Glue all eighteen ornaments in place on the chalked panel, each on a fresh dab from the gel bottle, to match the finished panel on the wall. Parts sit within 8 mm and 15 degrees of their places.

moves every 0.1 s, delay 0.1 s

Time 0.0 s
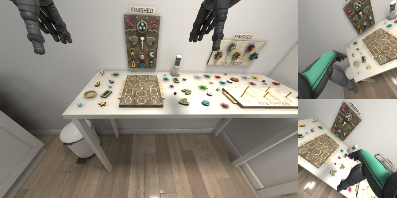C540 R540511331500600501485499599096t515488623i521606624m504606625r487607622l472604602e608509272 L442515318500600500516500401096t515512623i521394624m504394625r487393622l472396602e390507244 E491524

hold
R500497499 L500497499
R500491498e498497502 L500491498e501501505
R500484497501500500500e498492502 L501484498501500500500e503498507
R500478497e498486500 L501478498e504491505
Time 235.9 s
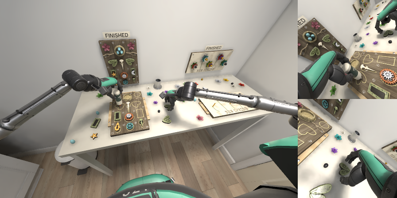C547 R534615350500600500483500599053t515512625i524581625m506581625r490540566l479539560e612551284 L457594348508598516455518413028t515475624i524432625m506432625r490457556l478458551e392566252 E488542

L521485504
L537487507
L545494509
R501500500 L544500510
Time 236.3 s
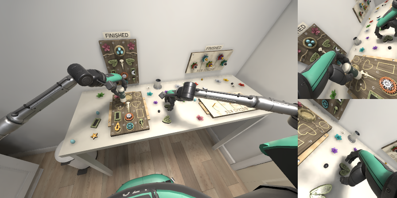C547 R533615350500600500483500599053t515512625i524581625m506581625r490540566l479539560e612551284 L466589350509598516455518413028t516475624i524432625m506432625r490457556l478458551e397566258 E488542

L532507506e519503516
L517511503
L506512501
L501510500
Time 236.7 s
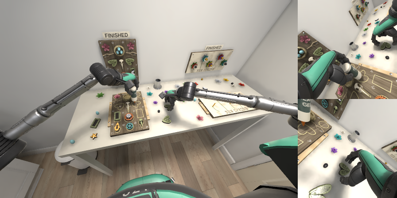C547 R533616350499600500483500599053t515512625i524581625m506581625r490540566l479539560e611551284 L480592353508598516455518412028t516475624i524432625m506432625r490457556l478458551e405568266 E488542

L500505500
L501500499
L500494499
L500489500
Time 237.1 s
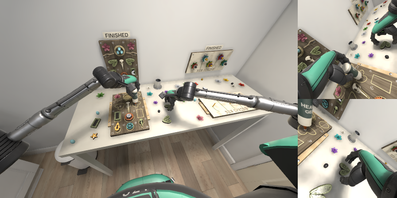C547 R533616350500600500483500599053t515512625i524581625m506581625r490540566l479539560e612551284 L480594353509598516455518412028t516475624i524432625m506432625r490457556l478458551e406568265 E488542

L500486500
L500486500t499491498
L500491500
hold
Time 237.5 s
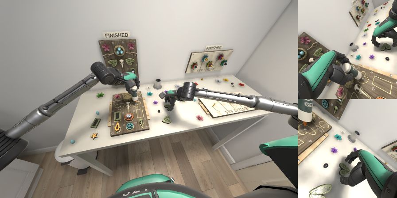C547 R533616350500600500483500599053t515512625i524581625m506581625r490540566l479539560e612551284 L480589353509598516455518413028t515475624i524432625m506432625r490457556l478458551e406566267 E488542

L500499499
hold
L498499500
R500501501500501500500 L493497499
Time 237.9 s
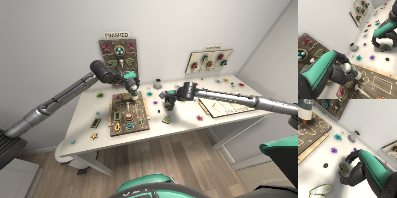C547 R533616350500600500483500599053t515512625i524581625m506581625r490540566l479539560e612551284 L480589353509598516455518413028t515475624i524432625m506432625r490457556l478458551e405566266 E488542

R499504502 L485495497
R499509502500501500500 L471493493
R499513501 L458492490
R500511500 L450493489
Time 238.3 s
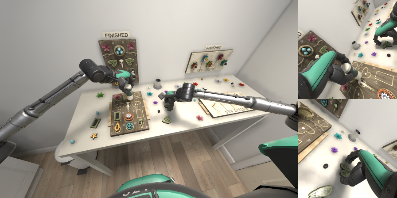C547 R533619351499600500485500599053t515512625i524581625m506581625r490540566l479539560e610552285 L468586350508598517455519413028t515475624i524432625m506432625r490457556l478458551e398565260 E488542

R500506499t500503500i500497500m500497500 L448496489
R500502499t500509500i500492500m500492500 L447497489e473488468
Rt500512500i500488500m500488500 L447499489e475486468
Rt500511500i500490500m500489500 L450499489
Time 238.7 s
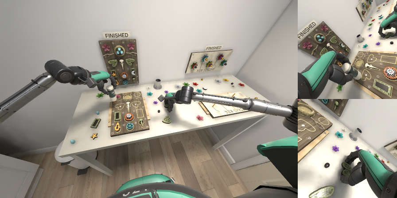C547 R533621351500600500485500599043t515517625i524576625m506576625r490540566l479539560e610553285 L448585346509598517455519413028t515475624i524432625m506432625r490457556l478458551e389562250 E488542

Rt500502499i500500499m500501499r500500499l500500499 L454500490
Rt501503499i499502499r500500497l500500498 L465499493
Rm500502499l500500497 L479500496t501491498
Rt501506499i500497500m500498500r500500497 L491500498
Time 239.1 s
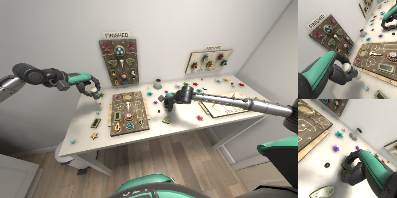C547 R533621350500600500485500599042t515518624i523576625m506576625r490540563l479539558e610553285 L430585341509598516455519413028t515475624i524432625m506432625r490457556l478458551e381557237 E488542

Rt500505499m500497500r500501498l500501498
Ri500496500 L500499500
Rm500497500r500501499
R500499500l500500499
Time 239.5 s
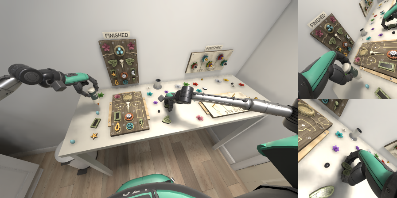C547 R533621350500600500485500599041t515518624i524575625m506575625r490541561l479540556e610553285 L429585341509598516455518413028t515475624i524432625m506432625r490457556l478458551e381556236 E488542

R500493500
R499484500
R492472500500499500500
R482465499500497500500
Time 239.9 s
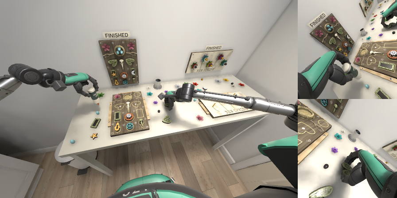C547 R533616350499600500485500599041t515518624i524575625m506575625r490541561l478540555e611552285 L429585341509598516455518413028t515475624i524432625m506432625r490457556l478458551e381556237 E488542

R466471498500496500500
R453483498500494500500e473504527
R447492499500494500500e466507529
R445496498500494500500e462509527
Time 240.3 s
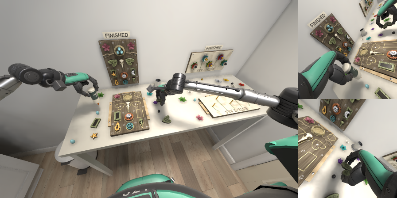C547 R516606350499600500477500597041t515518624i524575625m506575625r490541561l478540555e604552292 L429585341508598516455518413028t515475624i524432625m506432625r490457556l478458551e381556237 E488542

R445497498500494500500e459509525
R446499498500493500500e458508522
R446500498500493500500e457507519
R446500498501494500500e455506516
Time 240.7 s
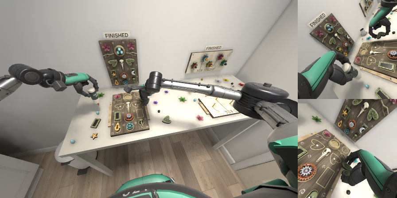C547 R492605349500600499468501595041t515518624i524575625m506575625r490541561l478540555e586556303 L429585341508598516455518413028t515475624i524432625m506432625r490457556l478458551e381557237 E488542

R446501498501494501500e455505513
R446503498500494501500t501505500e454504509
R449508498500494501500e456504505
R455512498501494501500
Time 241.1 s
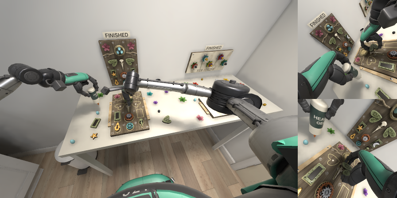C547 R466607348500600499458501591041t515518624i524574625m506574625r490541561l478540555e561558309 L429585341508598516455518413028t515475624i524432625m506432625r490457556l478458551e381556237 E488542

R468513498501495500500
R482510499
R493506500500499501500
hold
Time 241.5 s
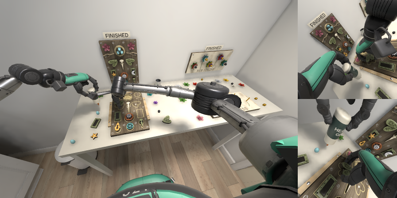C547 R456612347500600500454500589041t515518625i524574625m506574625r490541561l478540555e552560308 L429585341509598516455518413028t515475624i524432625m506432625r490457556l478458551e381556237 E488542

hold
hold
hold
R500502501500502500500
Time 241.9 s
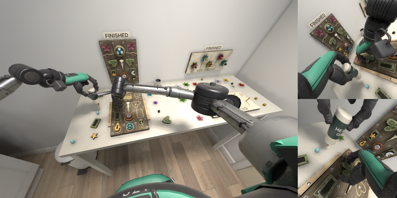C547 R456612347499600500454500589041t515518625i524574625m506574625r490541561l478540555e552560308 L429585341509598516455518413028t515475624i524432625m506432625r490457556l478458551e381556237 E488542

R500504502500503500500t501504500i499498500
R500508501t501503500l501500501
R500511500i500498500m500499500r500499501
R500510499t500503500
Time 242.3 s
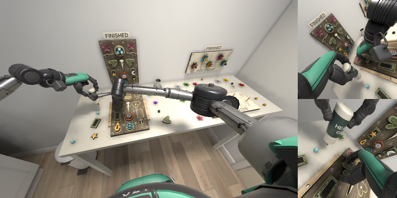C547 R456615348500600499456500590042t516518625i523575626m506574625r490541561l479540555e551561308 L429585341509598516455518413028t515475624i524432625m506432625r490457556l478458551e381556237 E488542

R500506500r500499502l500499501
R500502500l500499501
Ri500499500
Rl500500501
hold
